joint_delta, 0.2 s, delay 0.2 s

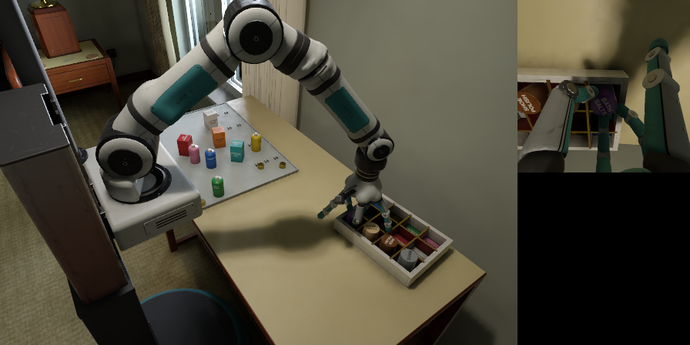R joints 26 43 96 0 41 -67, 570 -244 66, 0 0 -100, 75 66 0, 36, tips 0 -27 146, 97 -32 142, 15 21 146, -15 21 146, -90 -29 145. Torso joints 718. Base. Camera -45 -661 799, 43 64 -64, 83 -55 0

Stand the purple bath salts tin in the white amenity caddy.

R500497503501500499503t500498499i500500500m501501500r499502500l500499500
